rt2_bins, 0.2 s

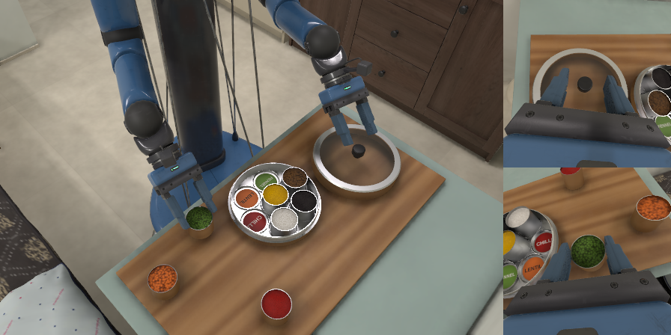R 450 -225 851, 79 11 -61, 14 -99 0, 56. L 453 178 888, 79 1 -61, 2 -100 0, 58. Camera 897 -353 1613, -53 30 -80, 48 88 1

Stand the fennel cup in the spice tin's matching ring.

0 126 141 145 128 128 137 134 128 128 128 128 128 128 98
